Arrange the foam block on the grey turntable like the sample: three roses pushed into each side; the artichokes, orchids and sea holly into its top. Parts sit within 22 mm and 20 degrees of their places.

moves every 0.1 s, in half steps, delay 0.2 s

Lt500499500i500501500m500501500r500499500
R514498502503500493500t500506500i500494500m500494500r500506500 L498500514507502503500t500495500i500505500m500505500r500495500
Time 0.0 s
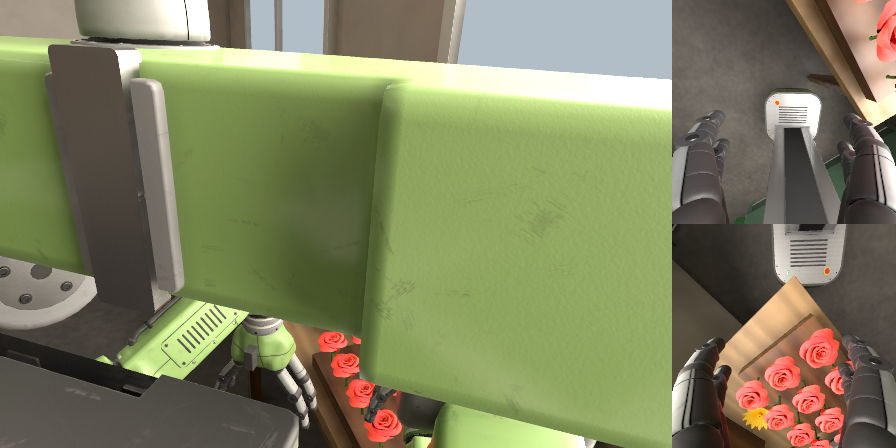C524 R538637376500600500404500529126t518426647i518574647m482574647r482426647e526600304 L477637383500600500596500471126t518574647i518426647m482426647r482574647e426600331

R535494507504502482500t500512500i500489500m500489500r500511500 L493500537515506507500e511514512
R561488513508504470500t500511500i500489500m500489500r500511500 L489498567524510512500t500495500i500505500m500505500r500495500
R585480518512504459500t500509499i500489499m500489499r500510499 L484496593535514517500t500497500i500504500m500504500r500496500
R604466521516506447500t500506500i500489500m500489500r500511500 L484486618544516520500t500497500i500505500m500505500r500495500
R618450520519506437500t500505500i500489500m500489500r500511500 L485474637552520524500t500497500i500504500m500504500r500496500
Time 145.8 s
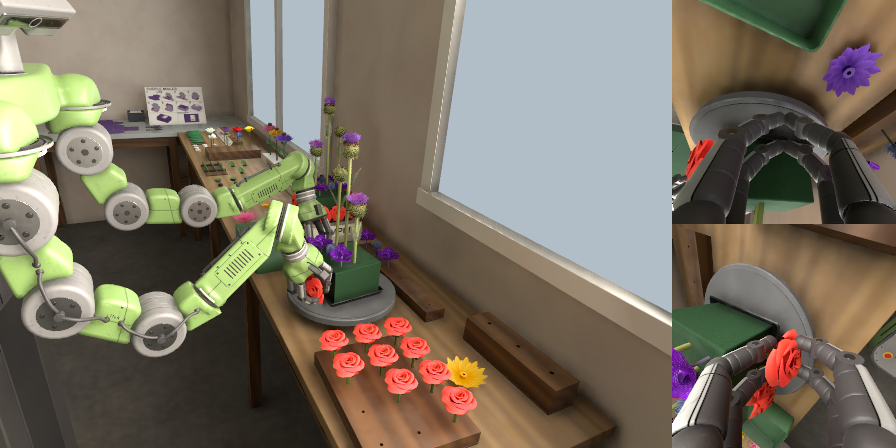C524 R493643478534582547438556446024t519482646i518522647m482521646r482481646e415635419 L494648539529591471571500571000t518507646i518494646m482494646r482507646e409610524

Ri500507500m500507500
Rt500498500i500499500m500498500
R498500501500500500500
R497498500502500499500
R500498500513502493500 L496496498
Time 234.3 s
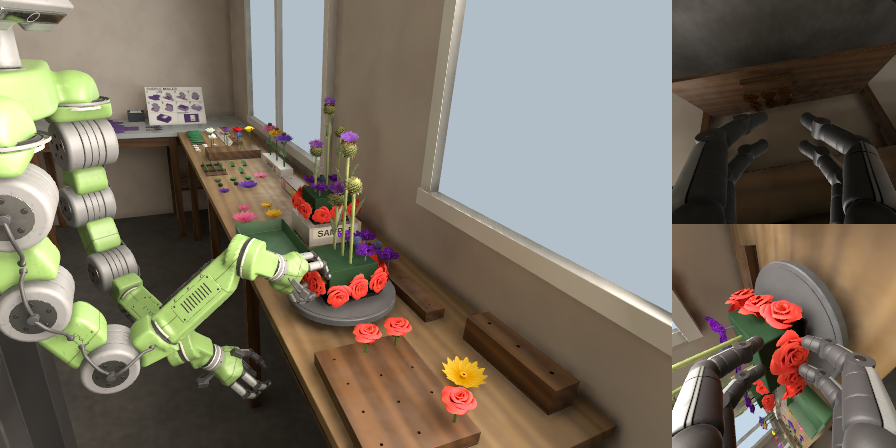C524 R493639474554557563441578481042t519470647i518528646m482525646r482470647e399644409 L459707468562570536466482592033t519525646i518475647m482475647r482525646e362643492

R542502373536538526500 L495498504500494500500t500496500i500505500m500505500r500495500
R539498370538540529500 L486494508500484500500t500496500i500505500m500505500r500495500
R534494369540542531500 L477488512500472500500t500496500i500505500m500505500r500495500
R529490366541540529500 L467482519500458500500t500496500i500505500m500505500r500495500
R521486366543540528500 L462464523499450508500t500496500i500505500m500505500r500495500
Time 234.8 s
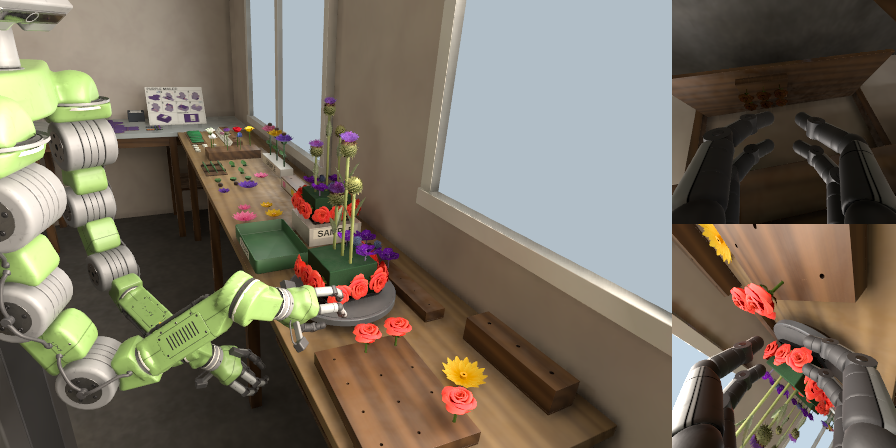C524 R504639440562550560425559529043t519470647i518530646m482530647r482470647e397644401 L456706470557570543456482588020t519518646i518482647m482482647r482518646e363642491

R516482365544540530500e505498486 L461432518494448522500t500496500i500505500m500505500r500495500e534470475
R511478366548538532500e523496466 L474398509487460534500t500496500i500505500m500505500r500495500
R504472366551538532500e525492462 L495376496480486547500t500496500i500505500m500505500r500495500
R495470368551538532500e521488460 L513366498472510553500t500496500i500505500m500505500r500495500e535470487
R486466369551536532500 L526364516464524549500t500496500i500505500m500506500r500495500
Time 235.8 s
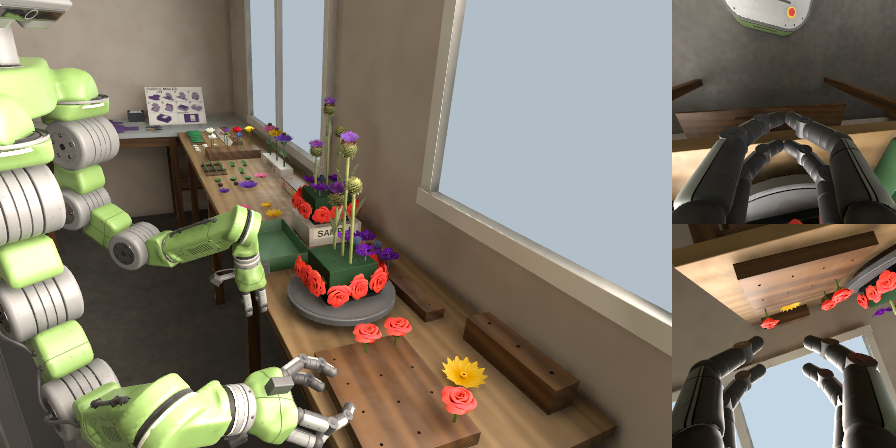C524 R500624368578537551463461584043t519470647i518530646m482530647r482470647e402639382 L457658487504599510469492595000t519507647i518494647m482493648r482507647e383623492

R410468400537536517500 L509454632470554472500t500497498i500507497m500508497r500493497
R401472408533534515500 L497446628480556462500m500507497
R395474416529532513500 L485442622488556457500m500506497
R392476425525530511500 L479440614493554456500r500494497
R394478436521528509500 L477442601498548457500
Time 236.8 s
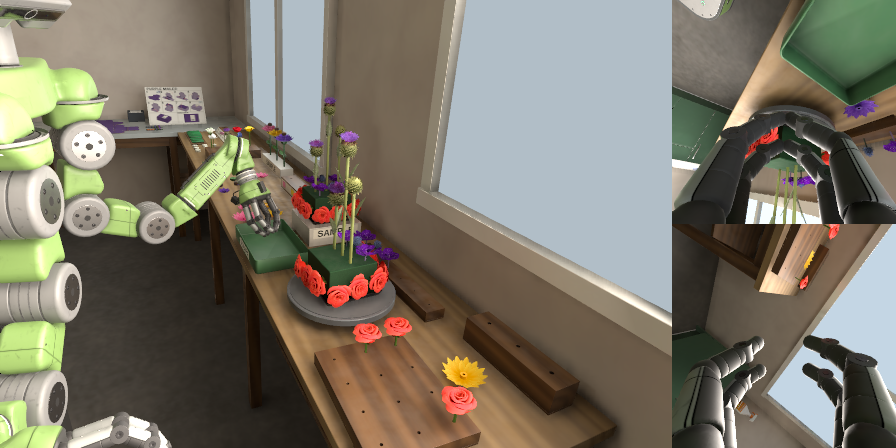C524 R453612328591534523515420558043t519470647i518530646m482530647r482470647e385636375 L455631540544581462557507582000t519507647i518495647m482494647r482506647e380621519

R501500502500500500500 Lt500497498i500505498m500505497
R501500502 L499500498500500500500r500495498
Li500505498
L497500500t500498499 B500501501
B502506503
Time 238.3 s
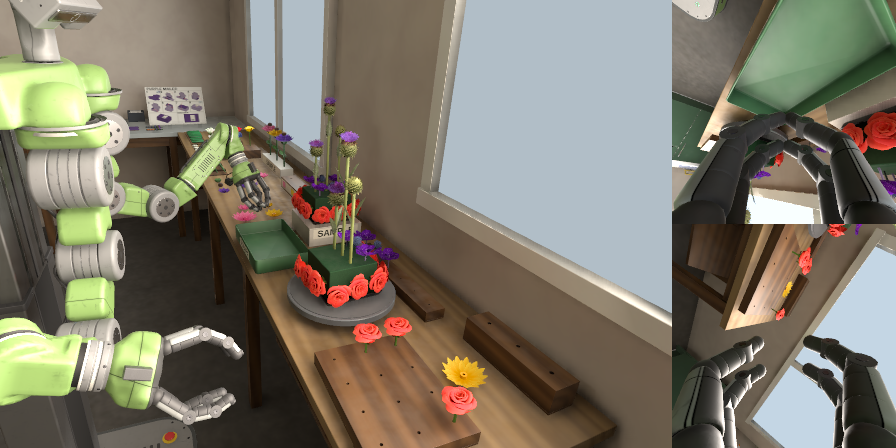C524 R467612379587534536507420560043t519470647i518530646m482530647r482470647e394636417 L440631591550581469546505589000t519508646i518495646m482494646r482506646e369621560

B519568538
B519569539
B519569540
Lm500504498 B519568540
B519567539
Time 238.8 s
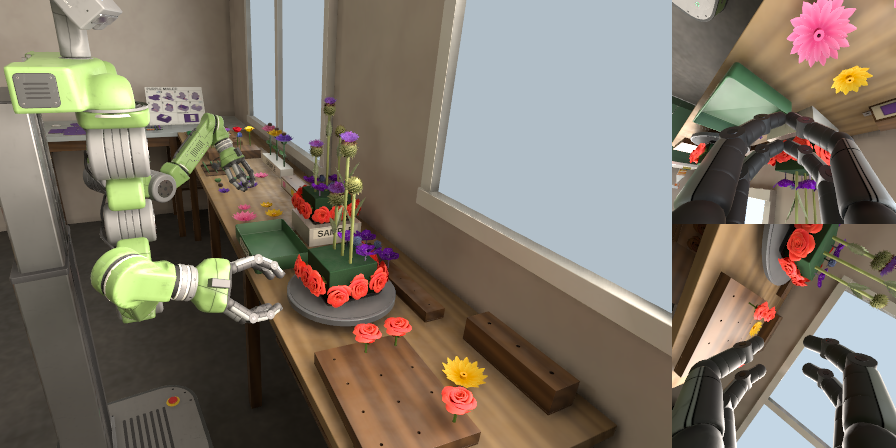C524 R475612436581534548498420560043t519470647i518530646m482530647r482470647e397636462 L417631641554581477533505594000t519508646i518495646m482494646r482506646e351621599

R498500497 B518566537
B517562535
Lr500497498 B517558534
B516554531
B514549528
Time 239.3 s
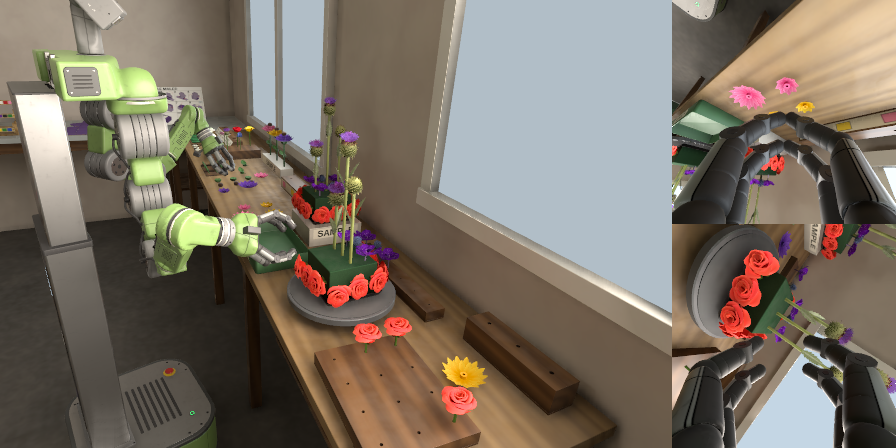C524 R474612494573534559489420559043t519470647i518530646m482530647r482470647e394636504 L386631688557581485518506598000t519508646i518495646m482494646r482506646e329621633

B512543524
B511536521
B509529517
B507522513
B505515509
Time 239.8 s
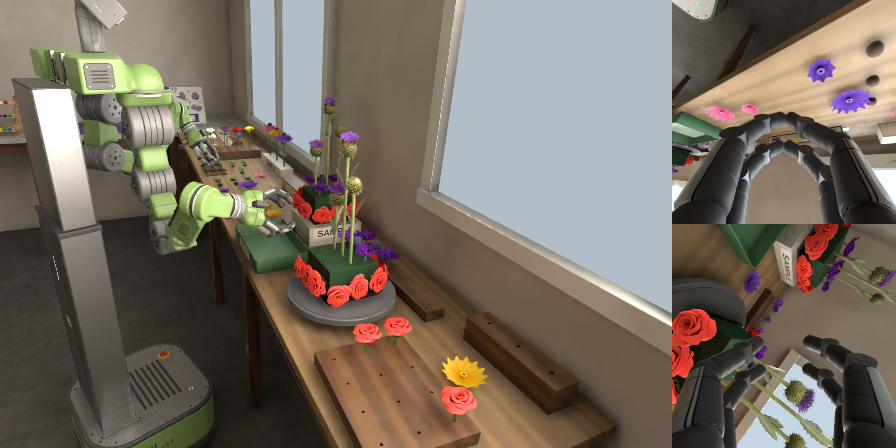C524 R470612523568534564485420559043t519470647i518530646m482530647r482470647e389636530 L368631710558581489511506599000t519508646i518495646m482494646r482507645e313621654

Lt500498499 B502507504
hold
hold
hold
hold
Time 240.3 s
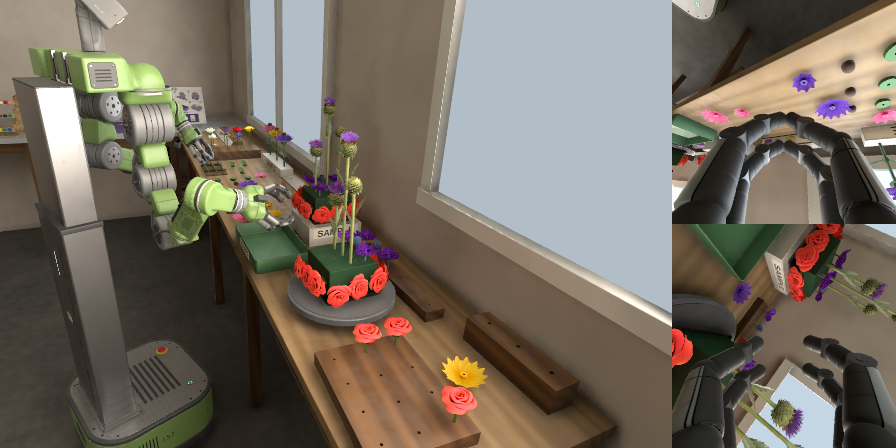C524 R469612528567534566484420558043t519470647i518530646m482530647r482470647e388636535 L364631714558581490509505599000t519508646i518495646m482494646r482507645e310621657

Lm500503499
hold
hold
Lm500503498
hold
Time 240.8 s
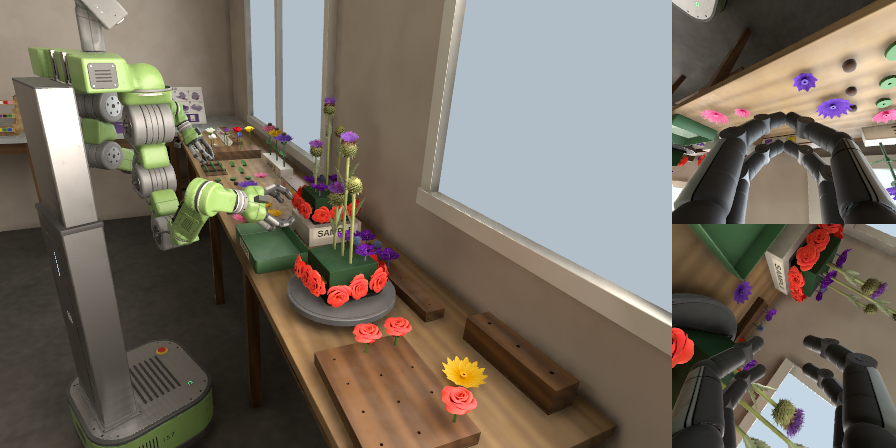C524 R469612528567534566484420558043t519470647i518530646m482530647r482470647e388636535 L364631714558581490509506599000t519508646i518495646m482494646r482507645e310621657

hold
R512506503505504504500
R531516512511512509500
R552528521519520516500
R570538528524526522500
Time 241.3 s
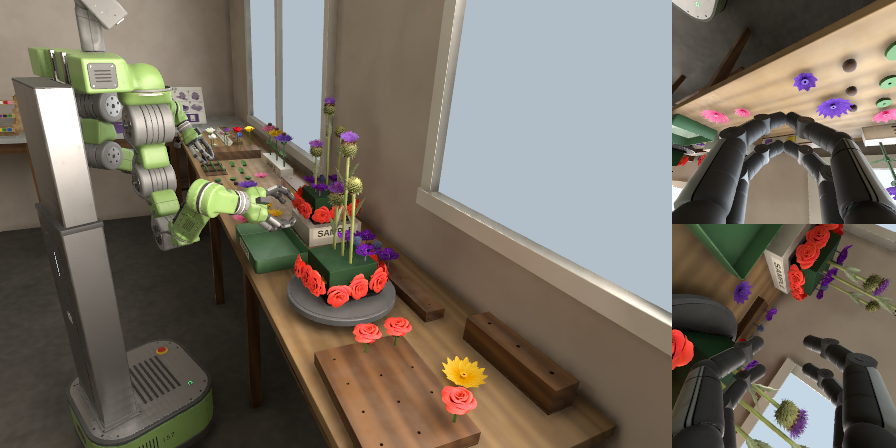C524 R473614529568534565489417555043t519470647i518530646m482530647r482470647e388636536 L364631714558581490509505599000t519508646i518495646m482493645r482507645e310621657

R586548537528534524500
R597556546528542524500
R602560555522548524500
R599562564516552523500
R593564566512554516500
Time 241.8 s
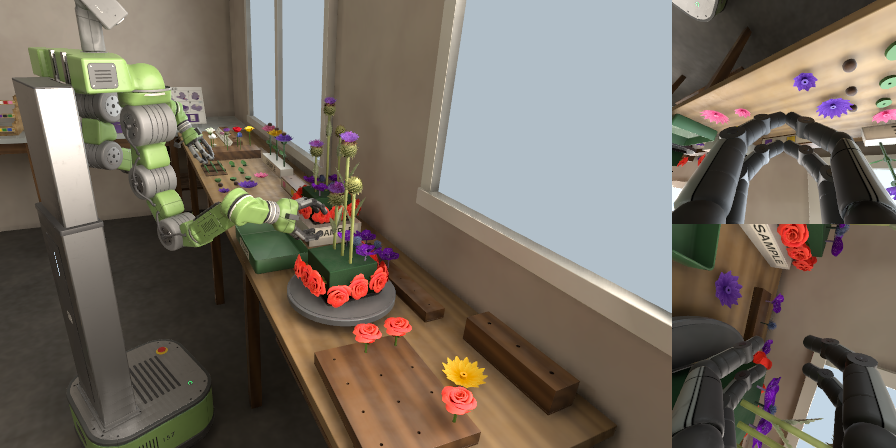C524 R497627540579537549523408533043t519470647i518530646m482530647r482470647e389639544 L364631714558581490509505599000t519508646i518495646m482493645r482507645e310621657

R588566567508554511500
R576560561508546501500
R562550551510536493500
R546540536509526489500
R532530524506518488500
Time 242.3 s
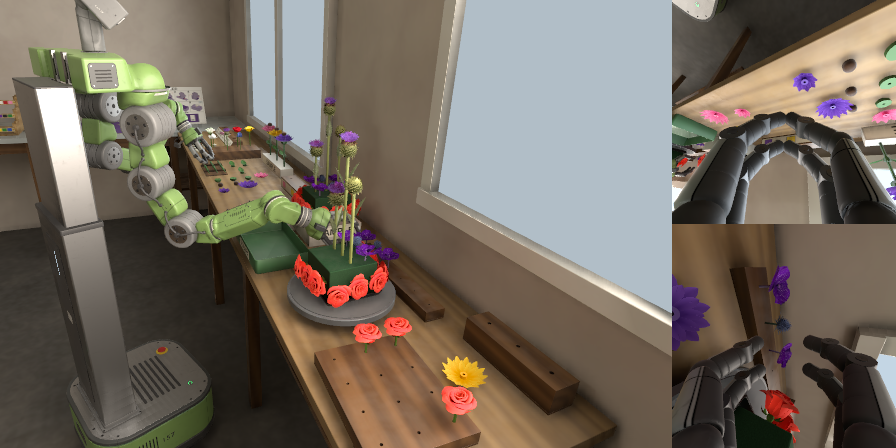C524 R520644555590540517539408510043t519470647i518530646m482530647r482470647e390641553 L364631714558581490509505599000t519508646i518495646m482493645r482507645e310621657

R517518513504512492500
hold
R498500501500500497500
hold
hold
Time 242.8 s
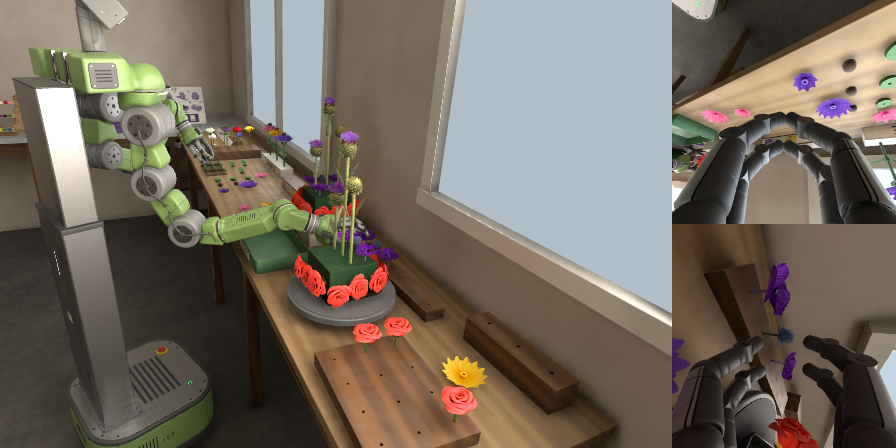C524 R525648559593534510534406504043t519470647i518530646m482530647r482470647e391642555 L364631714558581490509505599000t519508646i518495646m482493645r482507645e310621657

hold
hold
Lm500504499
R498496501
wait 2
R514506502500502500500t500501500m500498500r500501500e517508503
R532512507500504500500t500505500i500496500m500494500r500505500
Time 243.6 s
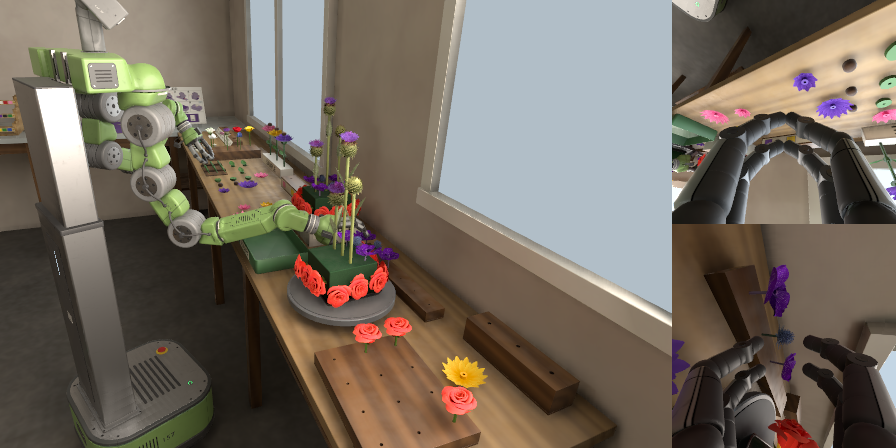C524 R525648559593534510534406504043t519470647i518530646m482530647r482470647e391642555 L364631714558581490509505599000t519508646i518495646m482494646r482507645e310621657

R543516508
R547516508t500505500i500496500m500494500r500505500
R541518505t500505500i500496501m500494500r500505500
R532512504t500505500i500496501m500494500r500505500
R521506502t500505500i500496500m500494500r500505500
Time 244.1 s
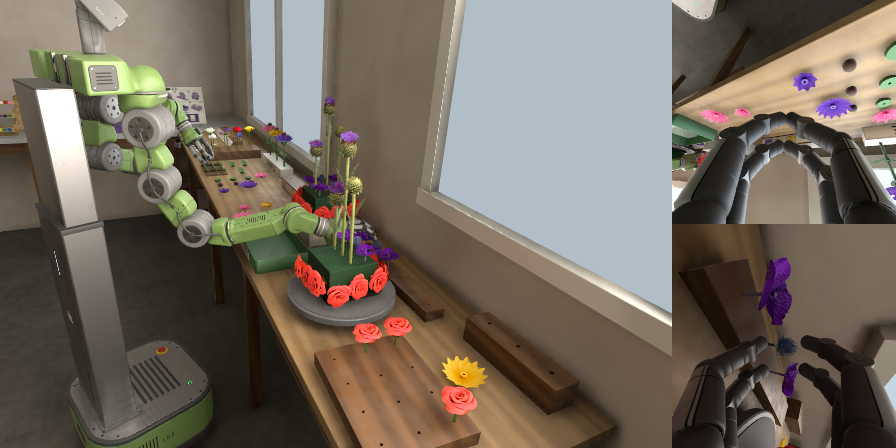C524 R536653561594534509534406503033t519477646i518525646m482523647r482475647e401641556 L364631714558581490509505599000t519508646i518495646m482494646r482507645e310622657

R510502500t500505500i500494500m500494500r500505500
R502500499t500505500i500494500m500494500r500505500
Rt500505500i500495500m500494500r500505500
Rt500505500i500494500m500494500r500505500
Rt500505500i500494500m500494500r500505500
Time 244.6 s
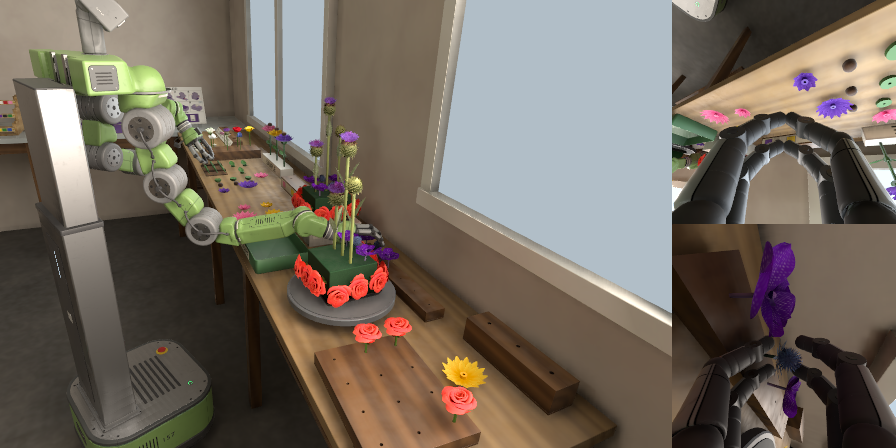C524 R539654561594534509534406503019t519484646i518519647m482515647r482482647e404640556 L364631714558581490509505599000t519508646i518495646m482494646r482507645e310622657

Rt500505500i500494500m500494500r500505500
Rt500505500i500499499m500499499r500505500
Rt499500500i500500499r500505500
R500498500r500505500
R500488500r500505500
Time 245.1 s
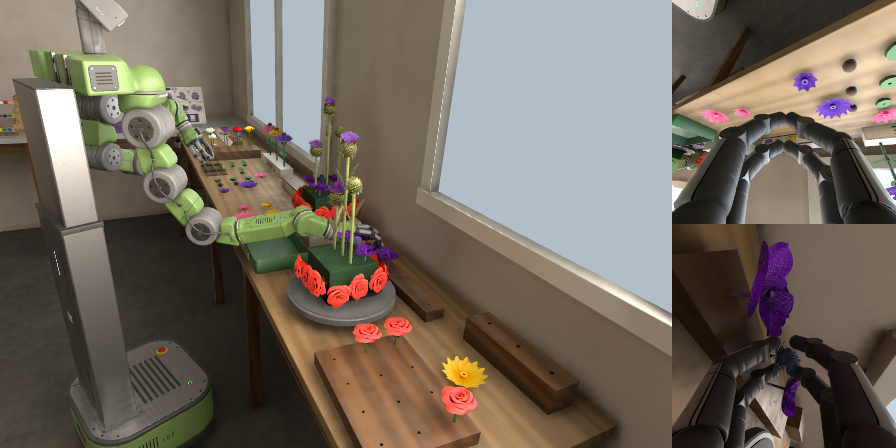C524 R539654561594534509534406503009t519490647i518515647m482511647r482489647e404640556 L364631714558581490509505599000t519508646i518495646m482494646r482507645e310622657

R497474500t500502500i500499500r500501500 Lr500497499
R497464500t500505498i500494498m500494498r500506497
R497458500t500509497i500489496m500488496r500510495
R497460500t500509496i500486495m500486494r500513494
R499468498r500512494
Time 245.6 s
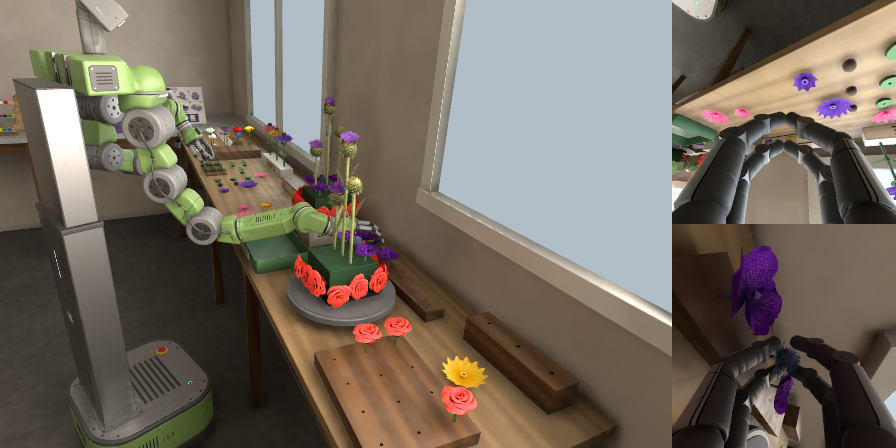C524 R540649561594534509534406503008t518490646i518514646m482510646r482493647e405639556 L364631714558581490509505599000t519508646i518495646m482494646r482507646e310622657

R499480498i500488495
hold
hold
hold
R481476487504496502500
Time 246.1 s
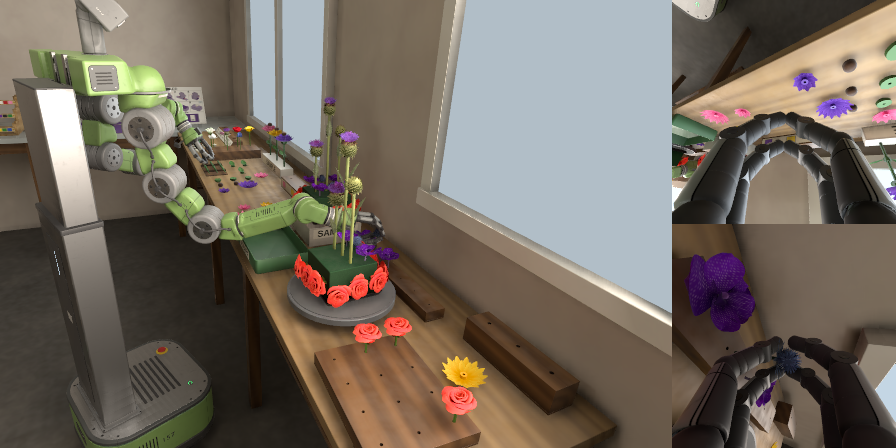C524 R540643561594534509534406503004t518492646i518512646m482509646r482494646e405638556 L364631714558581490509505599000t519508646i518495646m482494646r482507646e310622657

R462450475506490505500
R449430468510486507500
R441420463511484509500
R435408458511480509500
R429398453513478511500
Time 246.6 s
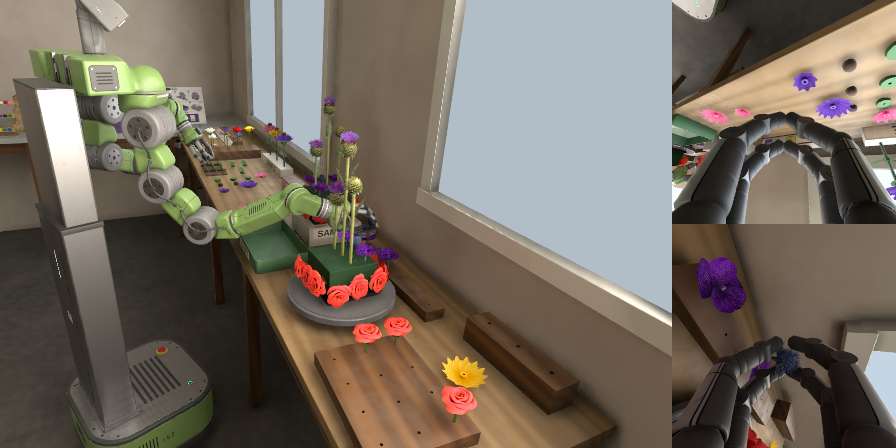C524 R530631555591538519539408500004t518492646i518512646m482509646r482494646e403637552 L364631714558581490509505599000t519508646i518495646m482494646r482507646e310622657

R425394448513476511500
R424394446513476511500
R423394445513476511500
R420394444513478511500
R422396443511478512500
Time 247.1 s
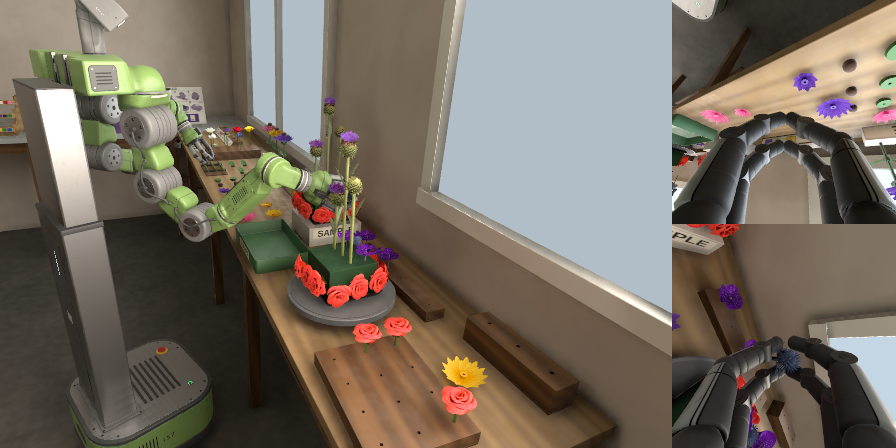C524 R510604543581542542547412499004t518492646i518512646m482509646r482494646e407628540 L364631714558581490509505599000t519508646i518495646m482494646r482507646e310622658

R422400440509476513500
R421406432507478510500
R423424425502480506500r500510495
R446490416492486496500
R476556409485494483500
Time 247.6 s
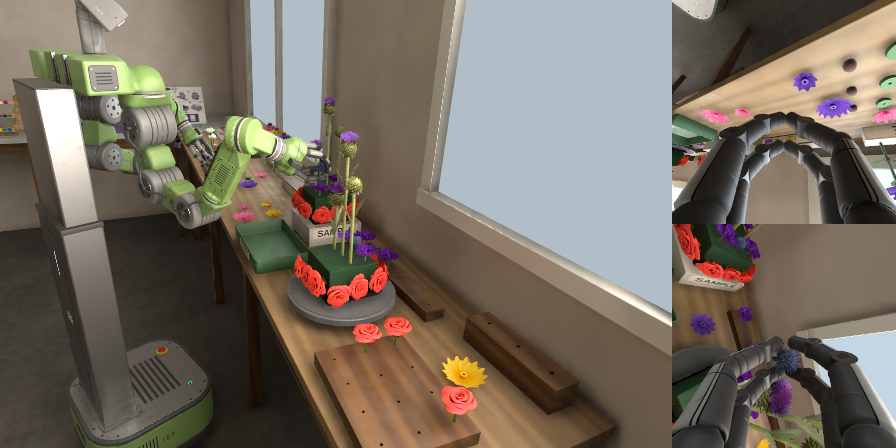C524 R488579524567545559553416504004t518492646i518512646m482508646r482494646e409609522 L364631714558581490509505599000t519508646i518495646m482494646r482507646e310622658

R497598414485498476500
R507610421487498472500
R510614429490498473500
R514608438491498474500
R526586464493500480500
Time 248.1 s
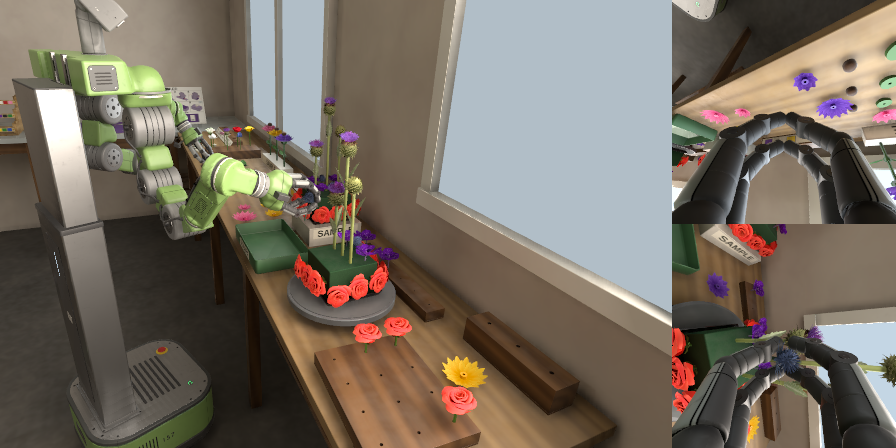C524 R488603504574537557535408514004t518492646i518512646m482508646r482493646e401621519 L364631714558581490509505599000t519508646i518495646m482494646r482507646e310622658

R538558495495500486500
R539530513497500492500 Li500503499
R531510519
R515498514
R502496506
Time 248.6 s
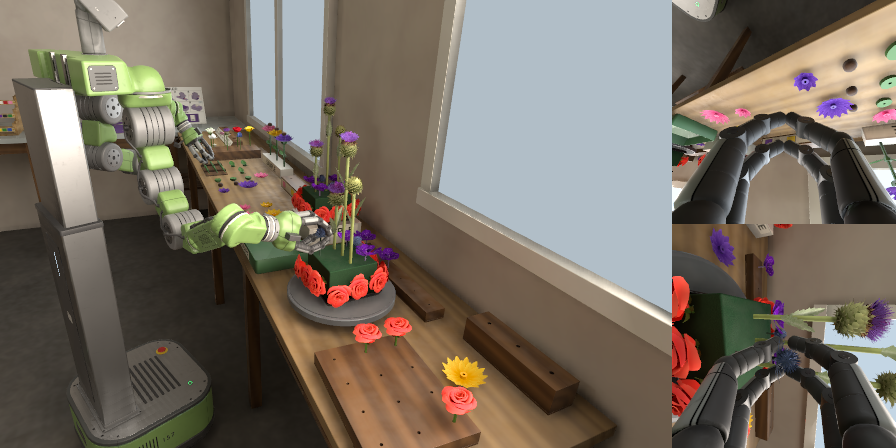C524 R497617502577530556525405518004t518492646i518512646m482508646r482493646e402626520 L364631714558581490509505599000t519508646i518495646m482494646r482507646e310622658

hold
hold
Li500504498
hold
hold
hold
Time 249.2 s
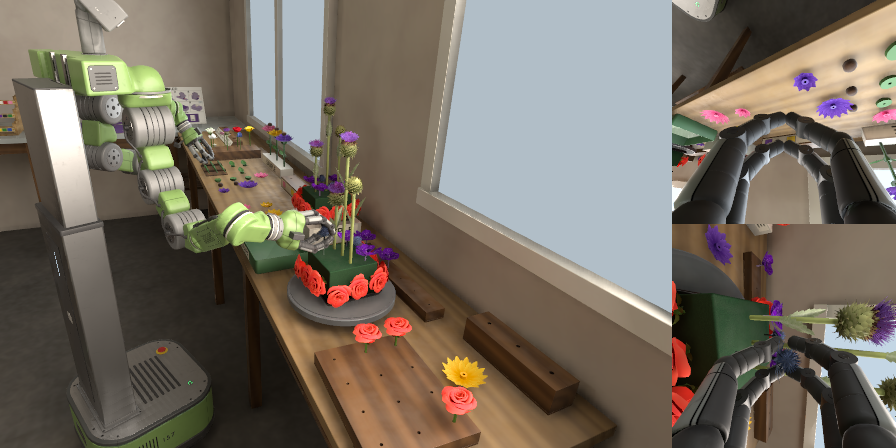C524 R498617503577531556525405518004t518492646i518512646m482508646r482493646e402626521 L364631714558581490509505599000t519508646i518495646m482494646r482507646e310622658

Rr500510496
R496498501
hold
Rt500506497i500490496m500491496r500508497
Rt500505498i500492497m500493497r500506498
hold
R498500501
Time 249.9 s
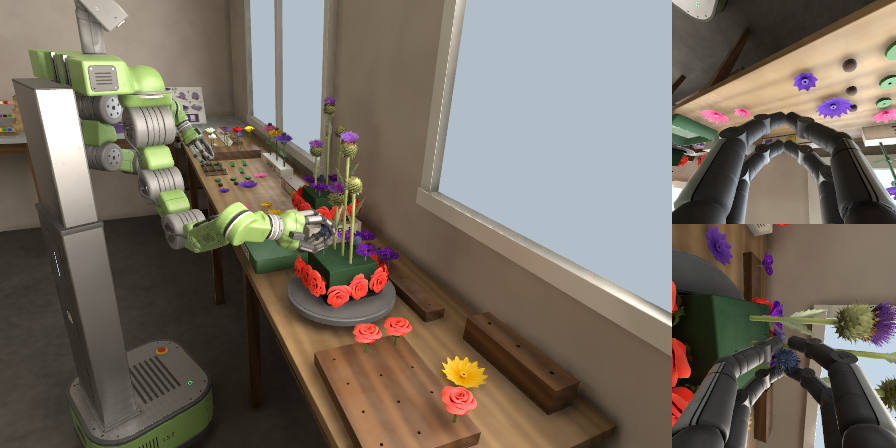C524 R498617503577531556525405518004t518492646i518512646m482508646r482493646e402627521 L364631714558581490509505599000t519508646i518495646m482494646r482507646e310622658

R504508505502500499500
R506516505 Lr500496499
R502520503
R497522500
R497524500
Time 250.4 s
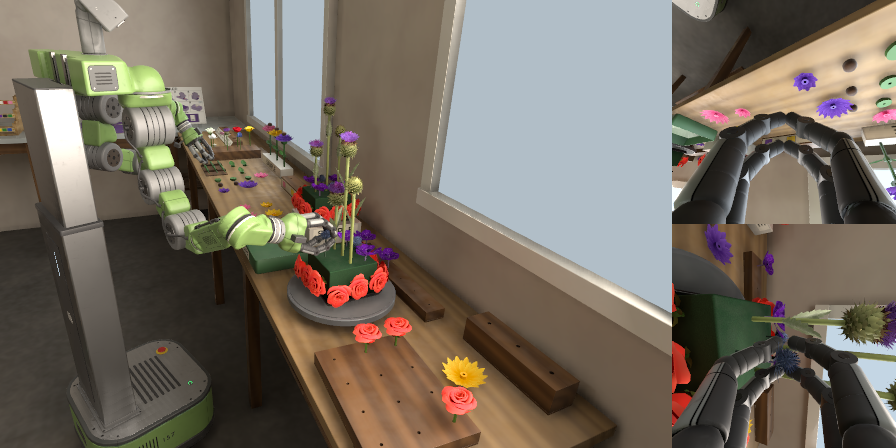C524 R499620504577530556524405517005t518492646i518512646m482508646r482493646e402628522 L364631714558581490509505599000t519508646i518495646m482494646r482507646e310622658

R497524500500500500500t500505497i500490496m500490496r500507497
R497518500t500506497i500488495m500488495r500508497
R497512500t500507497i500487494m500487494r500509496
hold
hold
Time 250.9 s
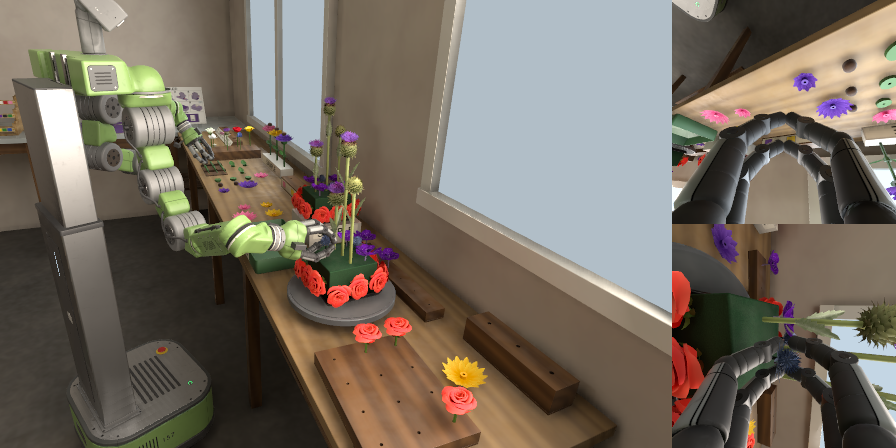C524 R499624504577529556524404517004t518493645i518512646m482509646r482494646e401629522 L364631714558581490509505599000t519508646i518495646m482494646r482507646e310622658

hold
Rt500505498i500491497m500491496r500507497
R496500498497500502500t500502499i500497499m500497499r500502499
R496500498494500509500t500499500i500501500m500501500r500499500 Lt500499499
R496498498491500514500t500499500i500501500m500501500r500499500
R491496494485500521500t500498500i500501500m500501500r500498500 Li500503499
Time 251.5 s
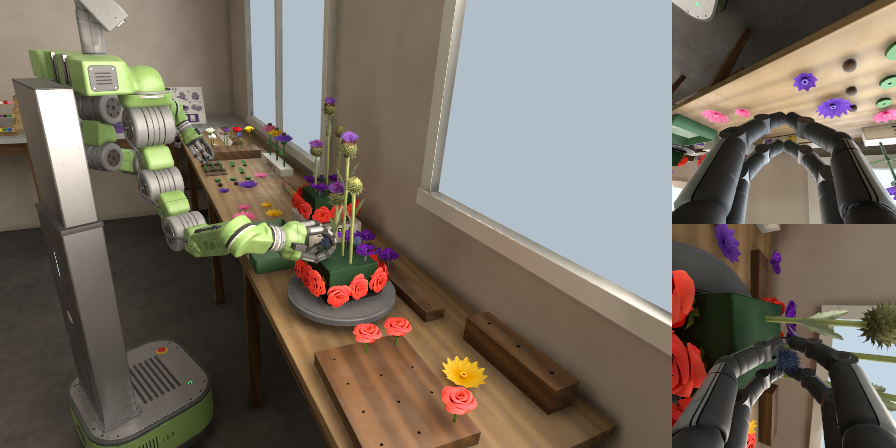C524 R499625503576533555527406519006t518492646i518514646m482510646r482493646e401628522 L364631714558581490509505599000t519508646i518495646m482494646r482507646e310622658

R486494491480500527500t500497500i500501500m500501500r500497500 Lt500498499
R482490489478500531500t500493500i500505499m500505499r500492500
R482490486478500528500t500488500i500512499m500512499r500486500
R487492489486500518500t500484500i500519499m500519499r500482500 Lm500503498
Rt500486500i500521499m500517500r500485500e508496497
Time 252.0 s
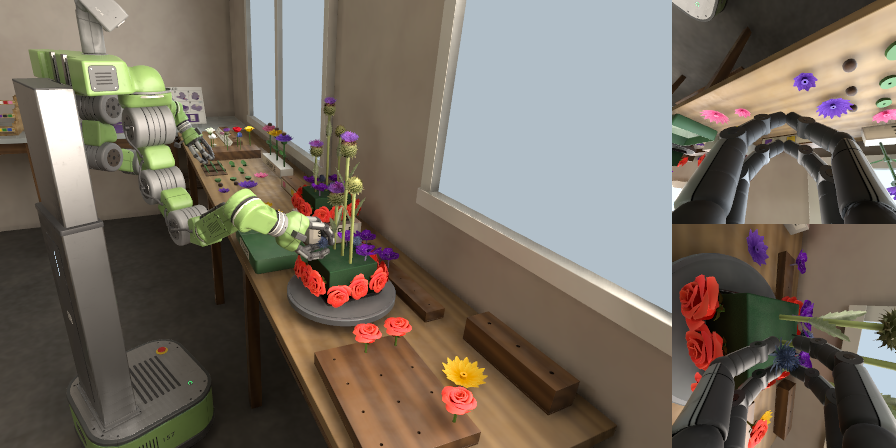C524 R496624501566559547547419534020t518484646i518521646m482516646r482486646e406622520 L364631714558581490509505599000t519508646i518495646m482494646r482507646e310622658

Ri500510501m500509501 Lr500497498
Ri500500501m500502501r500495500
Ri500494501 Lt500503501i500498501m500496501r500504501
Ri500493500 Lt500500501m500498501r500502501
R496500501498500504500m500499500
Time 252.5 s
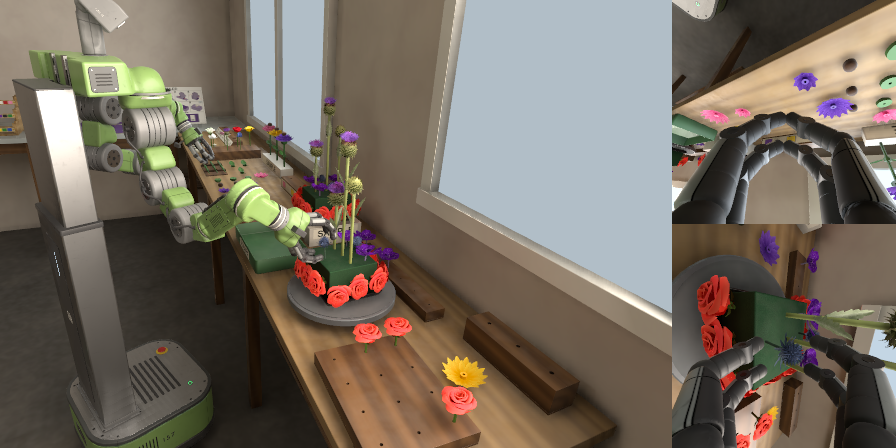C524 R495624500564562546550421536048t518470646i518534646m482531647r482471646e407621519 L364631714558581490509505599000t519509646i518495646m482493646r482507645e310622658

R496506501492500513500t500500501 Lt500498500i500499500
R497512500489500515500 Lt500497500i500501500m500502500r500498500
R497518500491500511500 Lt500497500
R497520500 Lt500497498i500507497m500504498r500496498
R494522499 Lt500486492i500523487m500520489r500481489
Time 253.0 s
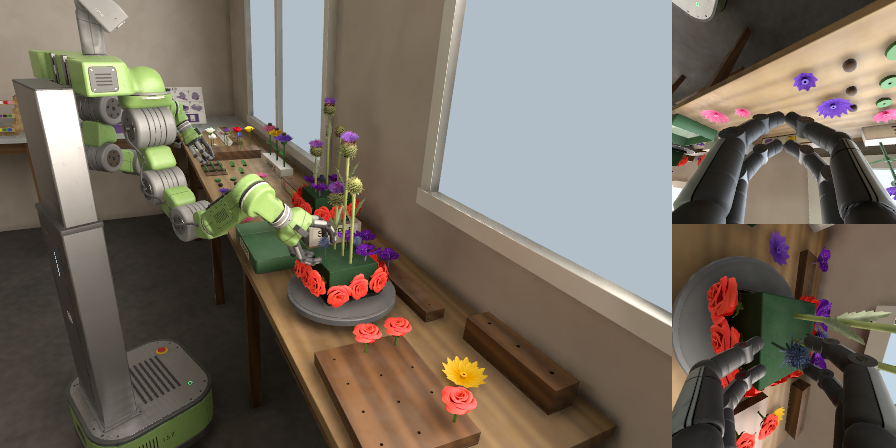C524 R495627500558570542556428541045t518470647i518532646m482531647r482470646e409620520 L364631714558581490509505599000t519507647i518493647m482492646r482507646e310622658

R496522498 Lt500477486i500535477m500532479r500468479
R499518498i500496501 Lt500483491i500526484m500524486r500476486
R499514498i500495500m500497499 Lt500490495i500516491m500514493r500486493
Ri500494500 Lt500498498i500506497m500503498r500497498
Ri500493500m500496500 Lt500500499i500502499m500500499r500501500
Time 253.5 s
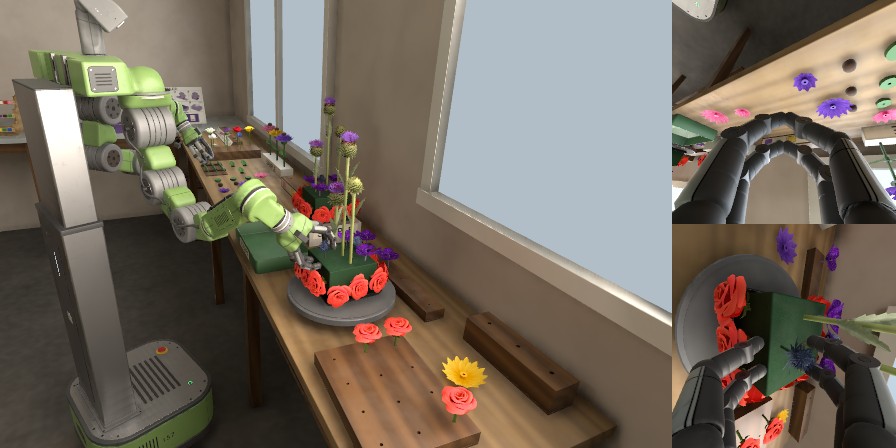C524 R495631500558570542557429541047t518470647i518534647m482532647r482470646e408621521 L364631714558581490509505599000t519506646i518496646m482495645r482505645e310622658

Lt500500499m500500499
Ri500493499
hold
hold
Ri500494499 Lm500502500
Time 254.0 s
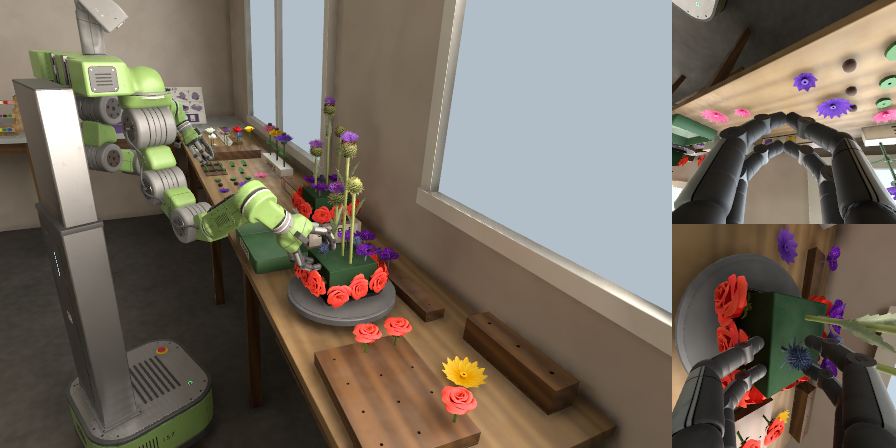C524 R495631500558570542557429541044t518470647i518531647m482530647r482470646e408621521 L364631714558581490509505599000t519509645i518495646m482493645r482507645e310622658

Lr500498500
R492488496 Lr500498499
R486470495
R472458513504502502500
R461456538511506505500i500500499m500501500 Lm500503499r500498499
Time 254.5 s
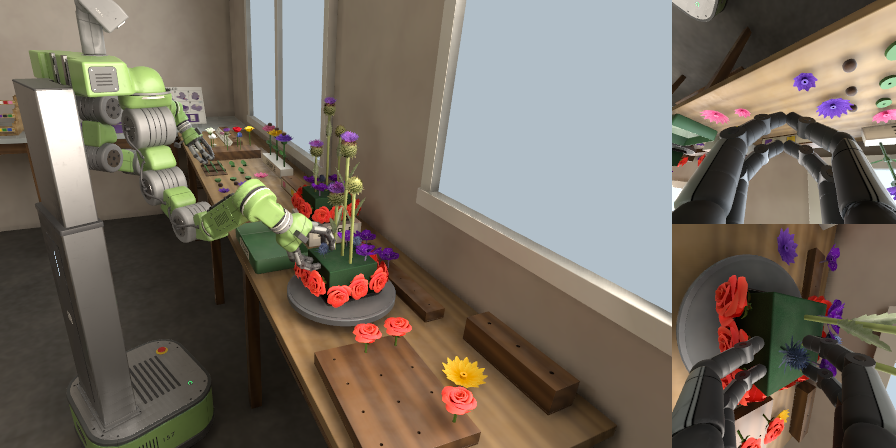C524 R494628500558570542557429541040t518470647i518527646m482528647r482470646e408620520 L364631714558581490509505599000t519509645i518495646m482493645r482507645e310622658

R462464574514508499500i500504501
R472478604516506491500 Lr500497499
R494502618511504482500i500504501m500501500
R516520621507502475500 Lt500498499
R538536613506498471500
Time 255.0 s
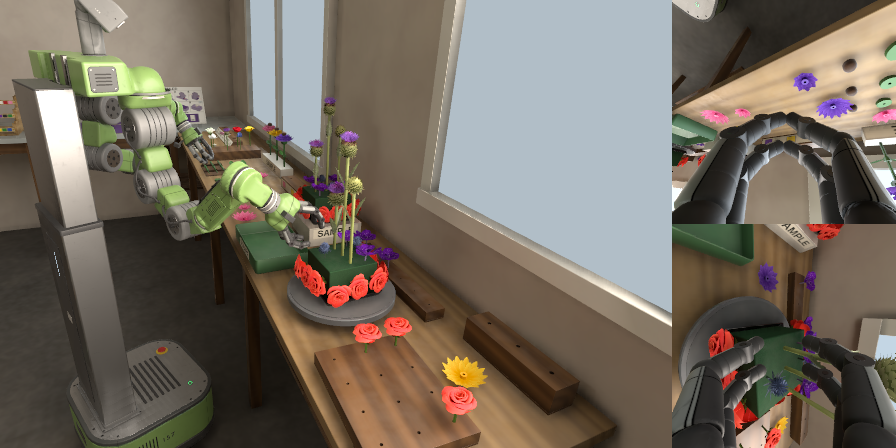C524 R488622520564563545555422530042t518470647i518529647m482529647r482470646e399627532 L364631714558581490509505599000t519509645i518495646m482493645r482507645e310622658

R552544603507496473500
R564552595510494476500 Lm500503499
R569554588512494479500
R572554582511492482500
R572554576511492485500 Lt500497499
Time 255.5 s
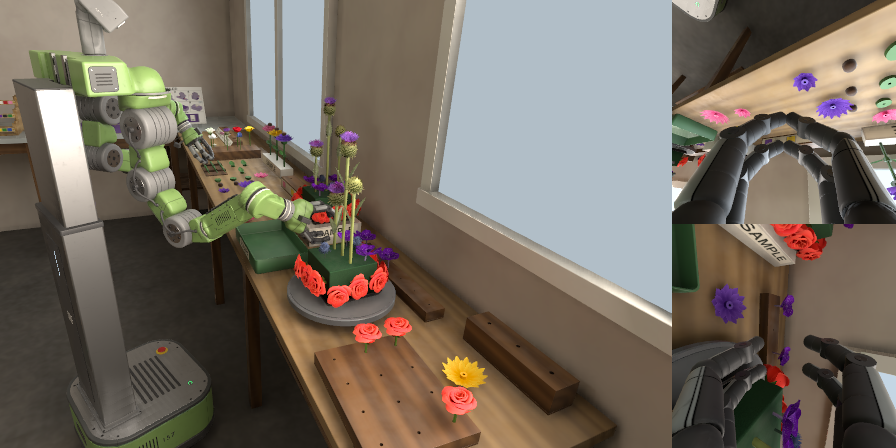C524 R503633548574544551536410526044t518470647i518530647m482530647r482470646e393638545 L364631714558581490509505599000t519509645i518495646m482493645r482507645e310622658

R567550565511492487500
R559542554509494489500
R547532540509496491500
R534524530507496493500 Li500504498r500496499
R517514517
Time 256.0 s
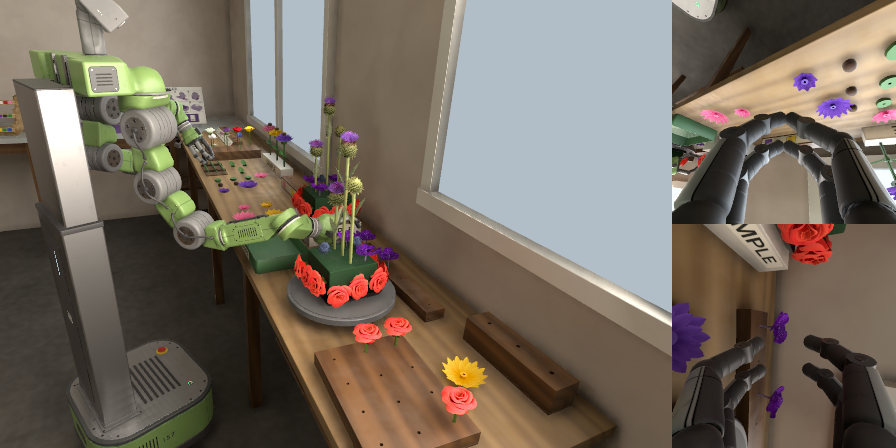C524 R520645565574531559525405520044t518470647i518530647m482530647r482470646e400640548 L364631714558581490509505599000t519508645i518495646m482493645r482507645e310622658

R505504506
Li500503499
Lm500504499
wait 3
R507504510t500503500i500498500m500498500r500501500
R518512521t500506500i500494500m500495500r500505501
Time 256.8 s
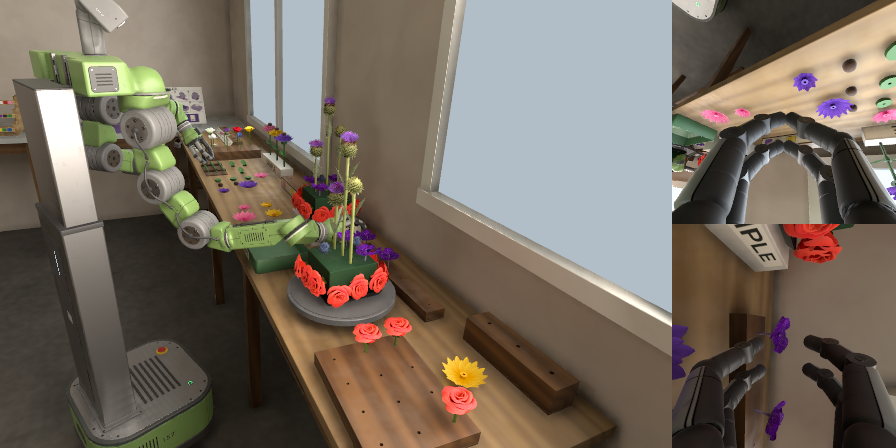C524 R522647567574529560523404518044t518470647i518530647m482530647r482470646e402639548 L364631714558581490509505599000t519508645i518495646m482493646r482506646e310622658

R525516531r500505500
R529516533t500506500i500494500m500495500r500505500
R528514529t500506500i500494500m500495500r500506500
R524510522t500506500i500494500m500495500r500505500
R515504514t500506500i500494500m500495500r500505500
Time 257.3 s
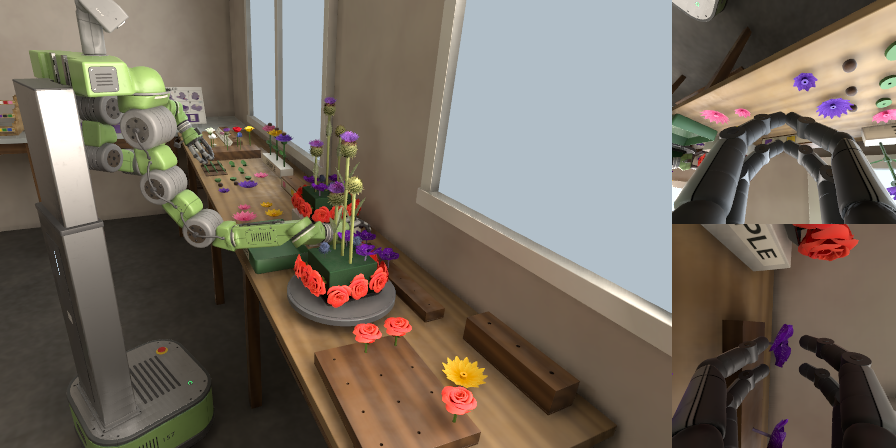C524 R529651574574529561523404518030t518478647i518524647m482524647r482475647e407638550 L364631714558581490509505599000t519508645i518495646m482493646r482506646e310622658

R507502507t500506500i500494500m500495500r500505500
Rt500506500i500494500m500495500r500505500
Rt500506500i500499500m500495500r500505500
Rt500506500m500495500r500505500
R497496500t500501500m500495500r500505500
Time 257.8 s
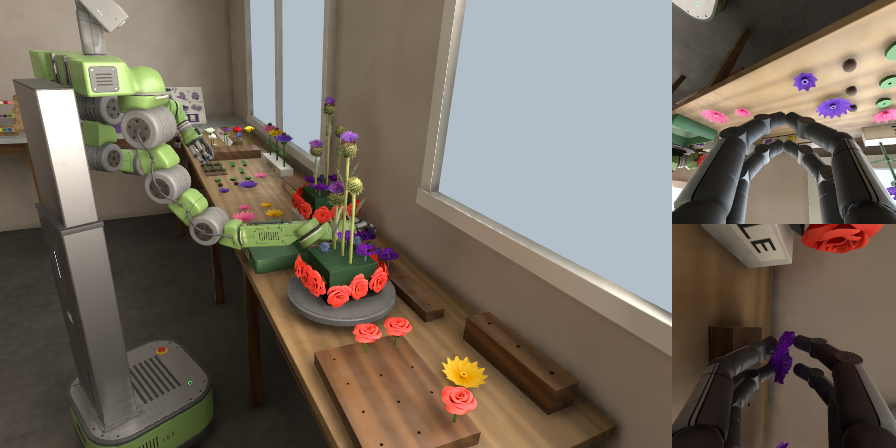C524 R532652577574529560523404518015t518487647i518518648m482517647r482482647e409637550 L364631714558581490509505599000t519508645i518495646m482493646r482506646e310622658

R499486498i500499499m500495500r500505500
R499474498t500499499m500494500r500505500 Lr500497499
R497464500t500505498i500494498m500496498r500504498
R497458500t500508497i500490497m500493496r500507496
R497460500i500491497 Lm500503499
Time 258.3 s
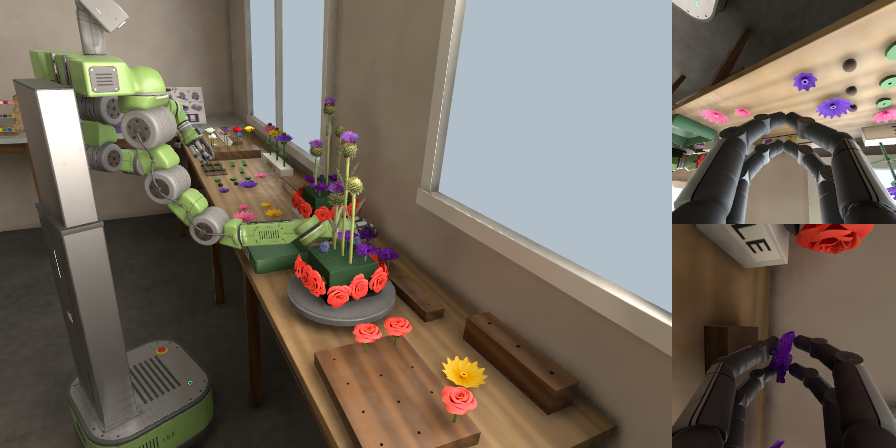C524 R532649577574529560523404518014t518488647i518519647m482512648r482487648e409636550 L364631714558581490509505599000t519508645i518495646m482494646r482507646e310622658

R497468500t500506498r500507497
R497480500
hold
hold
hold
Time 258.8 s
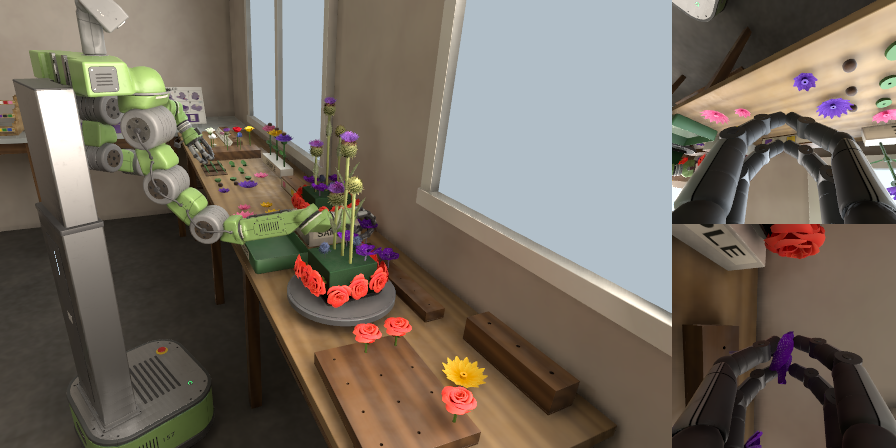C524 R532642577574529560523404518011t519491647i518517647m482512646r482488646e410635550 L364631714558581490509505599000t519508645i518495646m482493646r482507646e310622658

R484486485503500500500t500508497i500487496m500488496r500510497 Lr500496499
R467474467506502501500t500510496i500485495m500486495r500512496
R448464452507504503500i500485494
R434456439508504501500m500487494r500512495
R424448426510506503500
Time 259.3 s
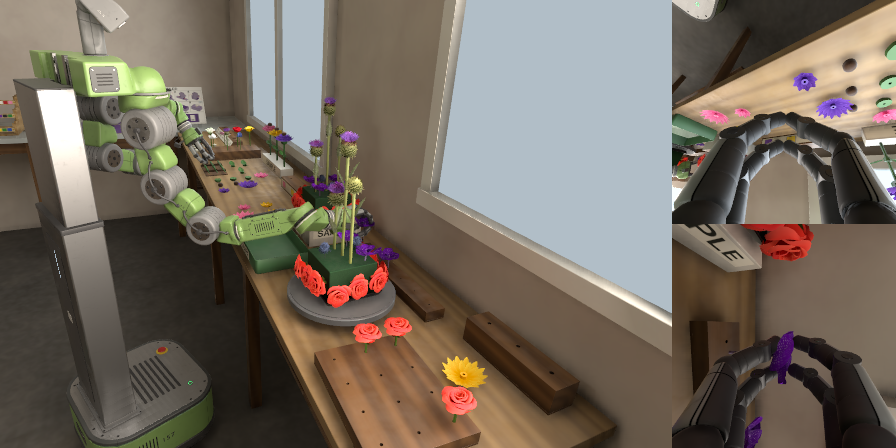C524 R526637571575528560524404515009t519491646i518517647m482512647r482488646e405637548 L364631714558581490509505599000t519508645i518495646m482493646r482506646e310622658

R419444416510506503500 Li500504498
R414444409510506503500
R415446406507504503500
R418450404504504502500
R422454399501502502500
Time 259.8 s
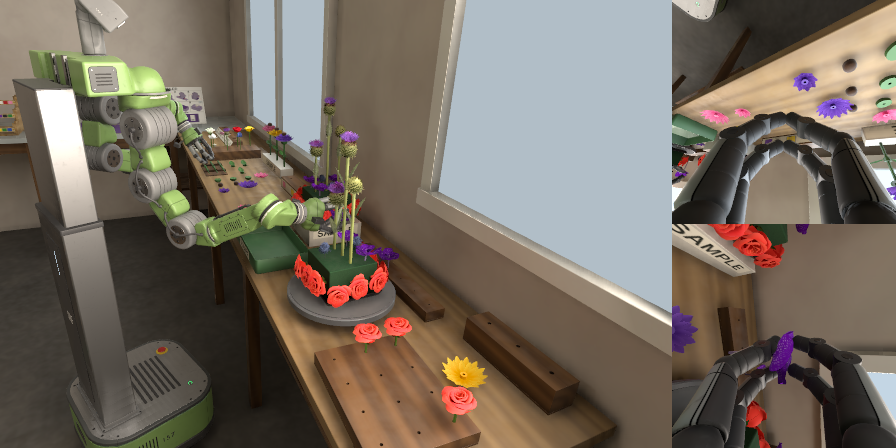C524 R502622546578525557527404506009t519491647i518516647m482512646r482488646e393638544 L364631714558581490509505599000t519508645i518495646m482493646r482506646e310622658

R424460392497502502500
R428468387493502500500
R434476385492506496500
R448486392493512490500
R488500429497518485500
